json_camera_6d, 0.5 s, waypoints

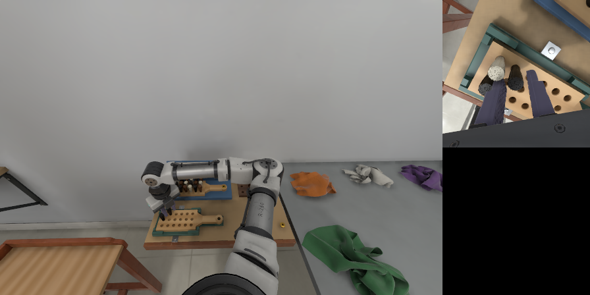R -218 265 622, 1 80 61, 69 -44 57, 27. Base. Camera 650, 0 -80 -60
{"arm": {"position": [-0.218, 0.265, 0.622], "rotation": [-0.720, -0.417, 0.554, 0.694, -0.440, 0.570], "gripper": 0.027}, "base": [0.000, 0.000, 0.000]}

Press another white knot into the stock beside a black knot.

{"arm": {"position": [-0.217, 0.234, 0.600], "rotation": [-0.720, -0.416, 0.555, 0.694, -0.442, 0.569], "gripper": 0.024}, "base": [0.000, 0.000, 0.000]}
